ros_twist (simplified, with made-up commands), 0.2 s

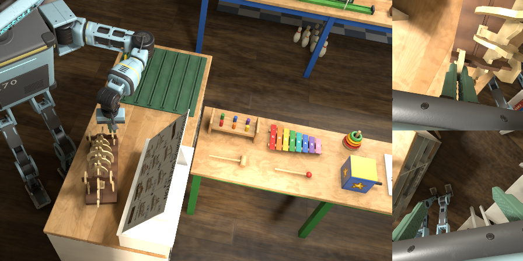R 433 -345 374, 0 0 -100, 0 -100 0, 110. L 443 228 152, -1 1 -100, -53 -85 0, 5. Base. Camera 1369 -210 1567, -41 42 -81, 61 79 9

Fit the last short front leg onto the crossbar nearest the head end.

right_twist: {linear: {x: 0.000, y: 0.000, z: 0.000}, angular: {x: 0.00, y: 0.00, z: 0.00}}
right_gripper: {position: 0.110}
left_twist: {linear: {x: 0.000, y: 0.001, z: -0.048}, angular: {x: 0.00, y: 0.00, z: 0.00}}
left_gripper: {position: 0.000}
cmd_vel: {linear: {x: 0.000, y: 0.000}, angular: {z: 0.00}}
